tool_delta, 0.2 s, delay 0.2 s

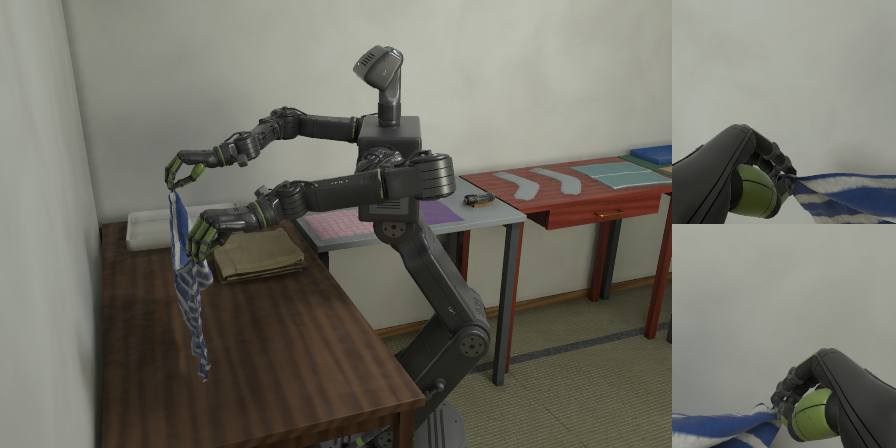R -440 525 1604, -60 77 -22, -72 -64 -25, 0, tips 15 48 120, 22 54 125, 4 54 125, -12 50 122, -28 51 110. L -289 528 1166, -56 79 -25, 72 61 33, 0, tips 17 -47 121, 22 -58 126, 4 -51 124, -13 -50 122, -28 -52 109. Base. Camera 899, 0 37 93, 100 1 0

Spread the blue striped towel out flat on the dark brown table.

R448504502500496505500t503517491i498486494m501493496r500501500l500500500 L556481514500503504500t502482491i498518493m501503498r500500500l500499500 B483512527
